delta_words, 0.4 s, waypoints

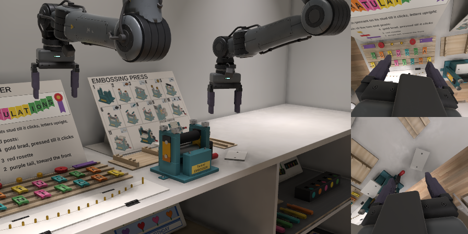R 166 243 1339, 0 100 0, 98 0 21, 82. L -336 160 1120, -7 99 7, 88 3 46, 94. Base. Camera 413, 0 20 98, 100 -1 0

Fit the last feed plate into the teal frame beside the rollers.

R right 49 down 124 away 13 cw 27 L left 1 near 1 tipaway 0
